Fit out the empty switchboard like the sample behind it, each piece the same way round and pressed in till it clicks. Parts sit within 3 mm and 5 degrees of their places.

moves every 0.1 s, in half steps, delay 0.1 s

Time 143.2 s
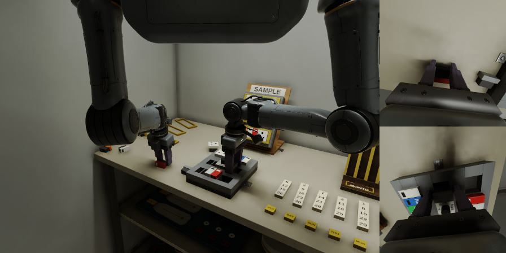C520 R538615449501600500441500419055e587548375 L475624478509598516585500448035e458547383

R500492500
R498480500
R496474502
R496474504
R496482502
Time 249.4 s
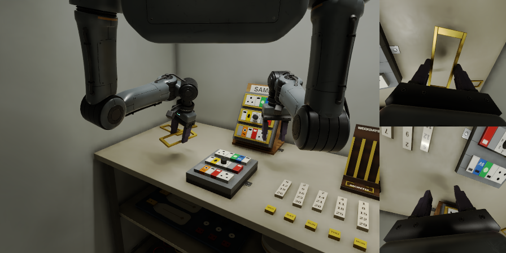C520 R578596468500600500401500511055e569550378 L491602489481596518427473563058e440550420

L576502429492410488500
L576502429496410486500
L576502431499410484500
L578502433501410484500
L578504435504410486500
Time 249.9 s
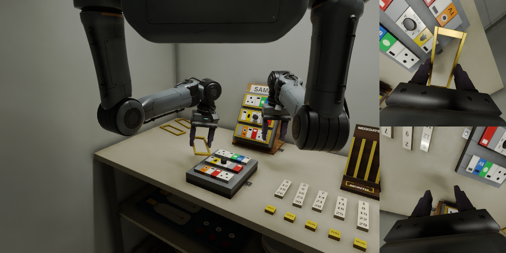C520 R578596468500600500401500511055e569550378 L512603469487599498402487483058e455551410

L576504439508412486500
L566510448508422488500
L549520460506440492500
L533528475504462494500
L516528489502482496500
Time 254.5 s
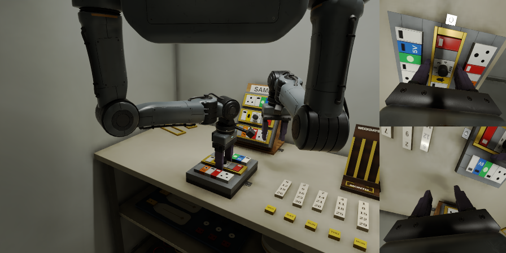C520 R578595468500600500401500511055e569550378 L531615455500600501441500419058e452551411

L500492500
L500494500
L500500500
L500508500
L500516500
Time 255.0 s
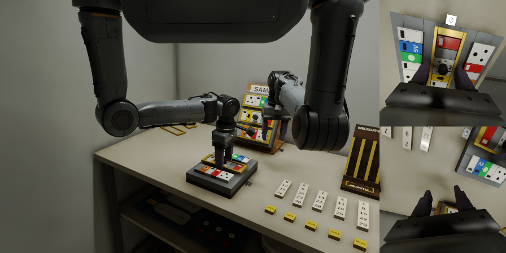C520 R578595468500600500401500511055e569550378 L531614455500600501441500419058e452551410

L500524500
L500530500
L500532500
L500530500
L500520500
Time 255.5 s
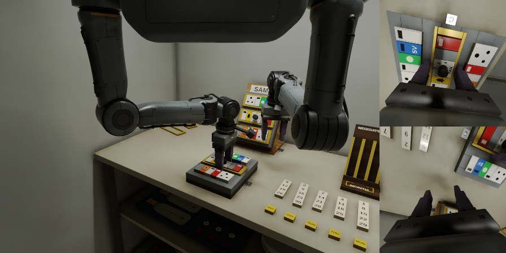C520 R577596468500600500401500511055e569549378 L531615455500600500441500419058e453551411

L500510500
L500506500
hold
hold
hold
L500500500
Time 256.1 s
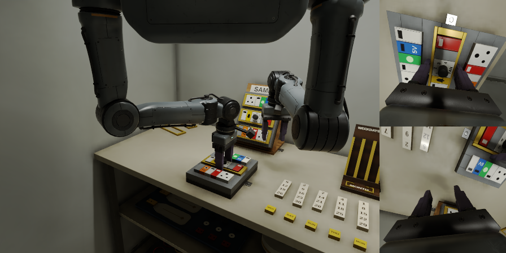C520 R578596468500600500401500511055e569550378 L531615455500600500441500419058e453551411

L500496500
hold
hold
hold
L500496500
L500492500
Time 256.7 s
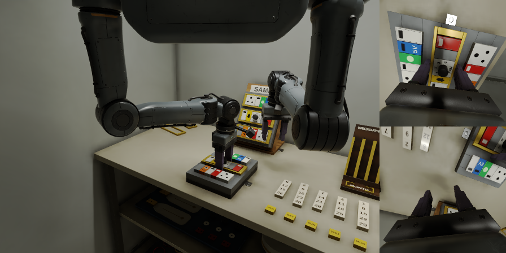C520 R578595468500600500401500511055e569550378 L531615455500600501441500419058e452551411

hold
hold
L500504500
L500508500500500500510
L500506500500500500504
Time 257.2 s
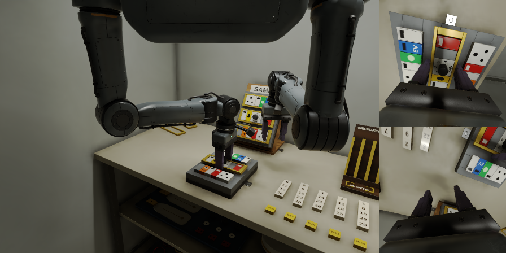C520 R578595468500600500401500511055e569550378 L531614455500600501441500419058e452551410

hold
hold
hold
hold
L500498500
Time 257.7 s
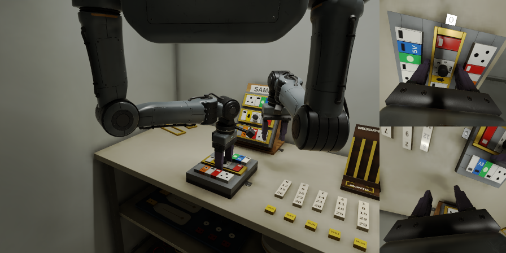C520 R578595468500600500401500511055e569549378 L531615455500600501441500419062e452551410

L500494500
L500490500
L500488500
L500488500
L500492500
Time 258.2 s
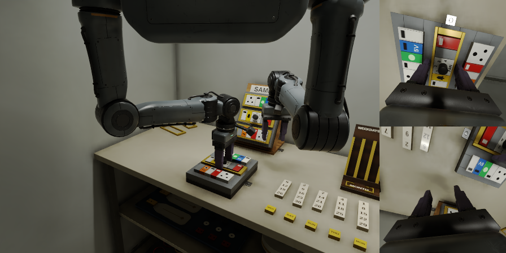C520 R578596468500600500401500511055e569549378 L531613455500600501441500419062e452551410

hold
hold
L500500500500500500487
hold
hold
hold
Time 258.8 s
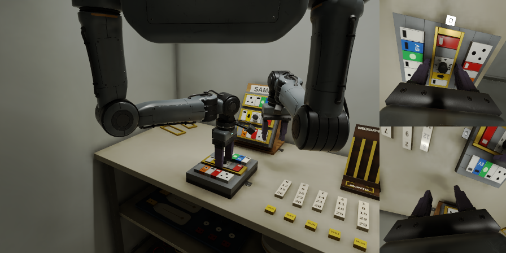C520 R578596468500600500401500511055e569549378 L531612455500600501441500419053e452551410

L500502500
L500510500
L500518500
L500522500
L500528500
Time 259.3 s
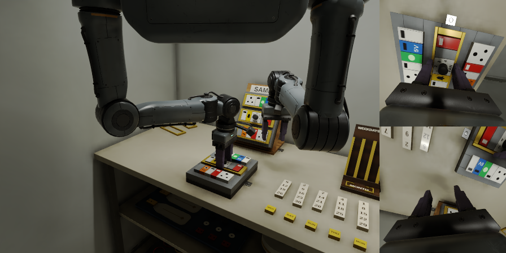C520 R578595468500600500401500511055e569549378 L531613455500600500441500419049e452551410

L498530500
L498528498
L498520498
L498510498
L498508500
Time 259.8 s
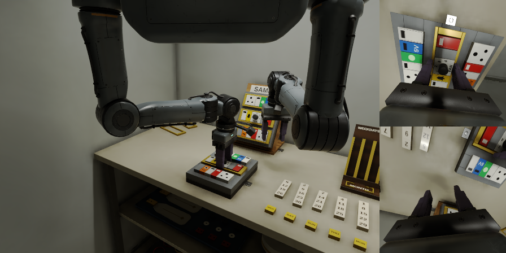C520 R578596468500600500401500511055e569549378 L531613455500600500441500419049e453551410

hold
hold
L500502500
L500496500500500500513
L500494500
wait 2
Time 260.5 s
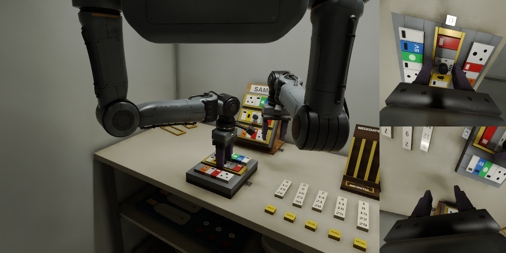C520 R578595468500600500401500511055e569550378 L531613455500600500441500419049e453551410

hold
hold
hold
L500506500
L500512500
L500512500
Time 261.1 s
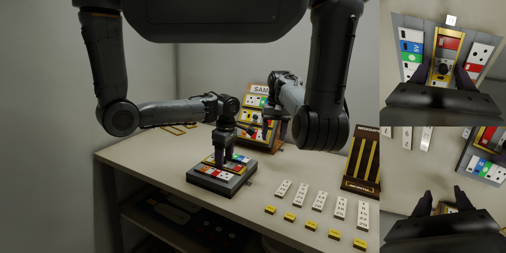C520 R578595468500600500401500511055e569550378 L531613455500600500441500419062e453551410

L500508500
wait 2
L500500500500500500460
L500500500500500500460
L500500500500500500460
hold
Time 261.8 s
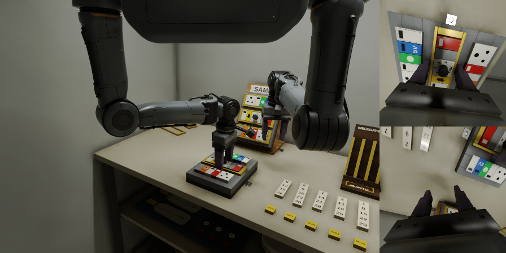C520 R578596468500600500401500511055e569549378 L531615455500600500441500419061e453551410

L500500500502500500460
L500500500500500500490
L500502500500500500490
L500500500500500500490
hold
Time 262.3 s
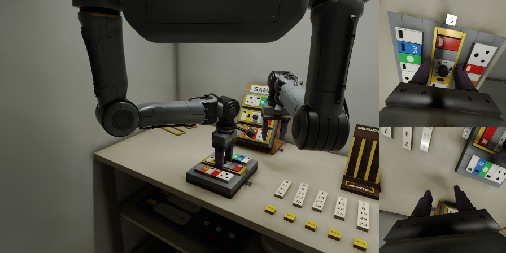C520 R578596468500600500401500511055e569549378 L531615455500600500441500419058e452551410

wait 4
L500498500
L500496500
hold
hold
hold
L500496500
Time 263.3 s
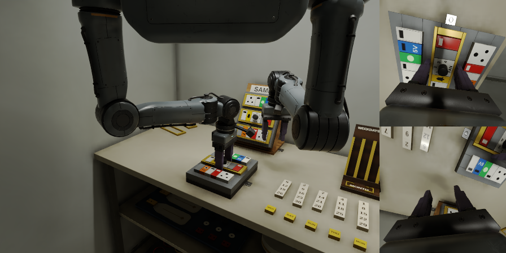C520 R578596468500600500401500511055e569549378 L531614455500600500441500419058e452551410

L500494500
L500496500
hold
L500504500
L500508500500500500510
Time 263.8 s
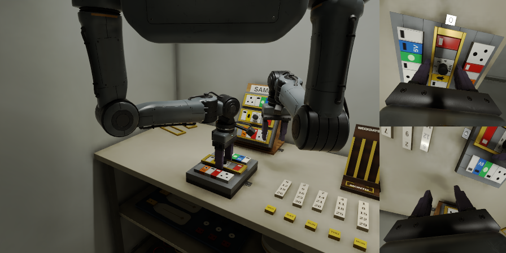C520 R578596468500600500401500511055e569549378 L531614455500600500441500419058e452551410

L500506500500500500504
hold
hold
hold
hold
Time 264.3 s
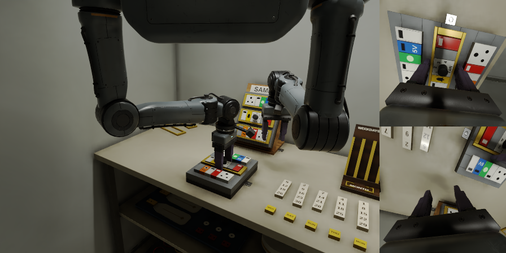C520 R578596468500600500401500511055e569549378 L531615455500600500441500419062e452551410

hold
L500494500
L500490500
L500488500
L500488500
hold
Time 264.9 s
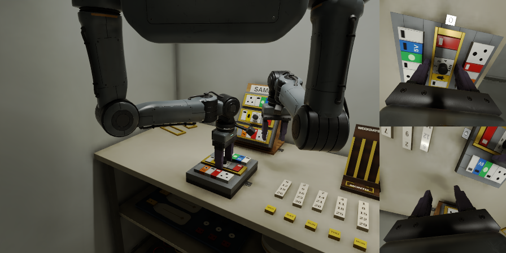C520 R578596468500600500401500511055e569549378 L531613455500600500441500419062e452551410

hold
L500500500500500500487
hold
hold
hold
hold
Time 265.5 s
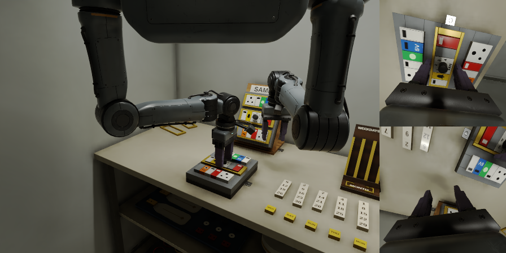C520 R578596468500600500401500511055e569549378 L531612455500600500441500419050e452551410

hold
hold
L500508500
L500518500
L500524500
L500528500
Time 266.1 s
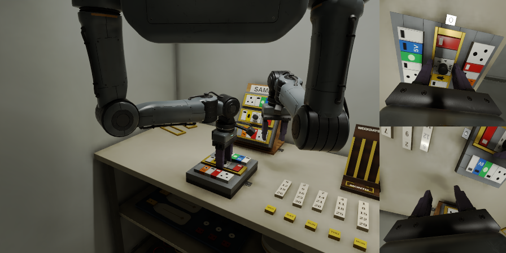C520 R578595468500600500401500511055e569549378 L531613455500600500441500419049e452551410

L500530498
L500528498
L500520498
L500510498
L500508498
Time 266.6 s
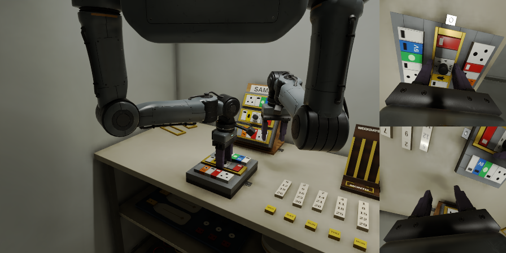C520 R578596468500600500401500511055e569549378 L531613455500600500441500419049e453551410

hold
hold
L500502498
L500496498500500500513
L500494500
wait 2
